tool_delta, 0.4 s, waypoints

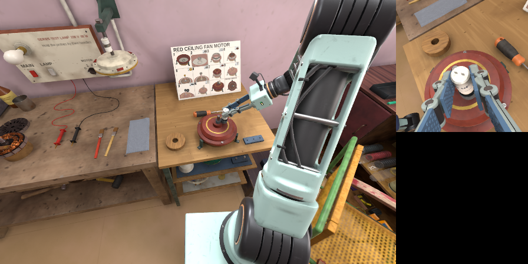R 131 496 515, -75 66 10, 14 1 99, 25. Base. Camera 668, 0 78 62, 100 0 0

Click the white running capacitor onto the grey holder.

R490502509500500500488 B500500500
